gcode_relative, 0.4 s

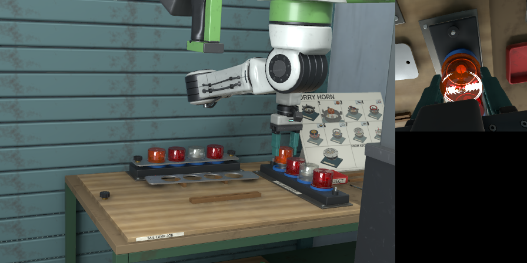R 738 -260 103, 0 0 -100, 0 -100 0, 56. Base. Camera -745 737 511, 89 -41 -20, -41 -91 5

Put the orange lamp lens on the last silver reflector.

G91 G1 X0.6 Y0.2 Z-10.4 A0.0 B0.0 C0.0 S51.5
